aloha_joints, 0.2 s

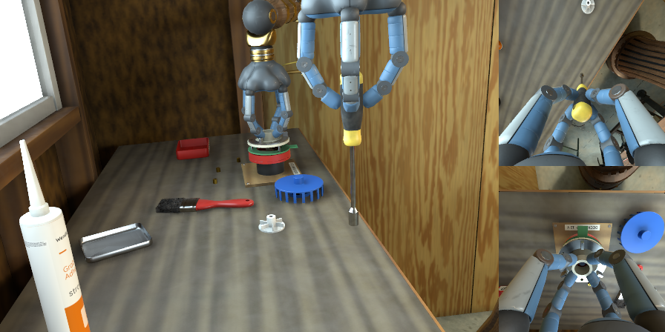R joints 62 70 -100 108 68 -87 8, 625 -316 1066, 0 0 -100, 77 63 0, 34, tips 0 -26 178, 27 0 178, 0 27 178, -26 0 178. L joints 55 100 -98 116 95 -78 127, 617 249 1250, 0 0 -100, -38 -92 0, 26, tips 0 23 177, 22 0 178, 0 -23 178, -21 0 177. Torso joints 565. Base. Camera 863 868 1383, -14 -94 -32, -98 18 -9
[0.956, 1.748, -1.717, 2.017, 1.665, -1.358, 2.216, 0.13, 0.000, 0.023, 0.177, 0.022, 0.000, 0.178, 0.000, -0.023, 0.178, -0.021, 0.000, 0.177, 1.086, 1.230, -1.738, 1.876, 1.190, -1.517, 0.143, 0.17, 0.000, -0.026, 0.178, 0.027, 0.000, 0.178, 0.000, 0.027, 0.178, -0.026, 0.000, 0.178, 0.565, 0.000, 0.000, 0.000]

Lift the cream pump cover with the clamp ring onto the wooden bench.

[0.956, 1.749, -1.717, 2.018, 1.665, -1.358, 2.216, 0.06, 0.000, 0.007, 0.168, 0.006, -0.003, 0.170, 0.001, 0.001, 0.163, -0.006, 0.001, 0.169, 1.093, 1.250, -1.708, 1.899, 1.219, -1.545, 0.147, 0.10, 0.000, -0.017, 0.174, 0.011, 0.000, 0.171, 0.001, 0.013, 0.171, -0.012, 0.000, 0.171, 0.565, 0.000, 0.000, 0.000]
